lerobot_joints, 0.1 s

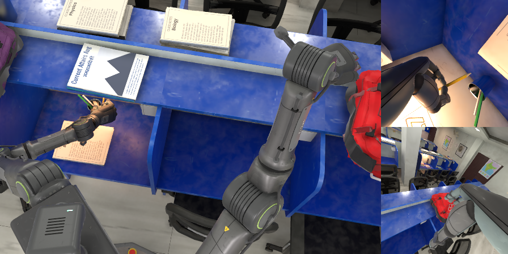R joints 120 13 36 15 -109 32, 745 -8 1763, 13 15 -98, 99 -11 11, 114, tips 18 -13 147, 25 124 148, 5 125 149, -15 125 145, -33 123 122. L joints -22 43 110 -8 -44 -25, 414 669 934, 25 86 -45, -86 41 29, 0, tips 21 -45 127, 23 -63 130, 8 -53 75, -12 -51 66, -26 -50 60. Torso joints 922. Camera 166 -240 2563, 28 33 -90, 81 -59 4
{"right_j1.pos": 120.3, "right_j2.pos": 12.9, "right_j3.pos": 36.4, "right_j4.pos": 14.7, "right_j5.pos": -108.8, "right_j6.pos": 32.0, "right_grip.pos": 100, "right_thumb_x.pos": 17.8, "right_thumb_y.pos": -12.7, "right_thumb_z.pos": 147.0, "right_index_x.pos": 25.1, "right_index_y.pos": 124.1, "right_index_z.pos": 148.4, "right_middle_x.pos": 4.7, "right_middle_y.pos": 124.7, "right_middle_z.pos": 149.1, "right_ring_x.pos": -14.9, "right_ring_y.pos": 125.1, "right_ring_z.pos": 144.7, "right_little_x.pos": -33.4, "right_little_y.pos": 123.0, "right_little_z.pos": 122.4, "left_j1.pos": -22.5, "left_j2.pos": 42.6, "left_j3.pos": 110.0, "left_j4.pos": -8.4, "left_j5.pos": -43.7, "left_j6.pos": -25.0, "left_grip.pos": 0, "left_thumb_x.pos": 20.8, "left_thumb_y.pos": -44.7, "left_thumb_z.pos": 127.5, "left_index_x.pos": 22.7, "left_index_y.pos": -63.3, "left_index_z.pos": 129.5, "left_middle_x.pos": 7.7, "left_middle_y.pos": -53.4, "left_middle_z.pos": 74.8, "left_ring_x.pos": -12.4, "left_ring_y.pos": -51.3, "left_ring_z.pos": 66.4, "left_little_x.pos": -26.4, "left_little_y.pos": -50.0, "left_little_z.pos": 60.4, "t1.pos": 922.4}

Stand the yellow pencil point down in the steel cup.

{"right_j1.pos": 120.3, "right_j2.pos": 12.8, "right_j3.pos": 36.4, "right_j4.pos": 14.7, "right_j5.pos": -108.8, "right_j6.pos": 32.0, "right_grip.pos": 100, "right_thumb_x.pos": 17.7, "right_thumb_y.pos": -12.6, "right_thumb_z.pos": 147.0, "right_index_x.pos": 25.1, "right_index_y.pos": 124.1, "right_index_z.pos": 148.4, "right_middle_x.pos": 4.7, "right_middle_y.pos": 124.6, "right_middle_z.pos": 149.1, "right_ring_x.pos": -14.9, "right_ring_y.pos": 125.1, "right_ring_z.pos": 144.7, "right_little_x.pos": -33.4, "right_little_y.pos": 122.9, "right_little_z.pos": 122.4, "left_j1.pos": -21.1, "left_j2.pos": 38.6, "left_j3.pos": 106.7, "left_j4.pos": -26.7, "left_j5.pos": -46.3, "left_j6.pos": -12.5, "left_grip.pos": 0, "left_thumb_x.pos": 21.4, "left_thumb_y.pos": -48.3, "left_thumb_z.pos": 126.1, "left_index_x.pos": 22.9, "left_index_y.pos": -60.0, "left_index_z.pos": 127.8, "left_middle_x.pos": 7.6, "left_middle_y.pos": -53.1, "left_middle_z.pos": 75.2, "left_ring_x.pos": -12.6, "left_ring_y.pos": -51.6, "left_ring_z.pos": 66.2, "left_little_x.pos": -25.9, "left_little_y.pos": -49.9, "left_little_z.pos": 60.3, "t1.pos": 922.4}
